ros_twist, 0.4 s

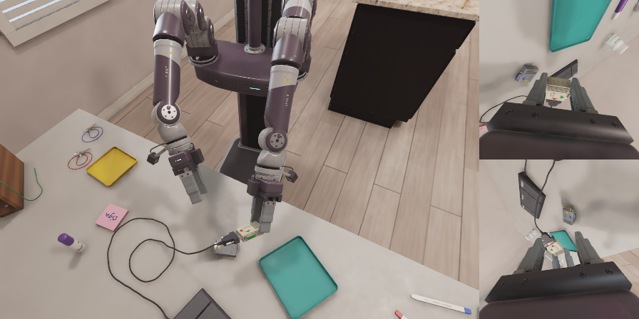R 659 81 168, 49 52 -70, -70 -25 -67, 59. L 666 256 121, 74 9 -66, 49 60 63, 44. Camera 924 326 750, -56 -25 -79, -35 94 -5

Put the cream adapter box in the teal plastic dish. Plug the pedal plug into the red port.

right_twist: {linear: {x: -0.002, y: -0.069, z: 0.000}, angular: {x: 0.00, y: 0.00, z: 0.00}}
right_gripper: {position: 0.059}
left_twist: {linear: {x: 0.019, y: 0.085, z: -0.031}, angular: {x: -0.37, y: 0.06, z: 0.92}}
left_gripper: {position: 0.034}
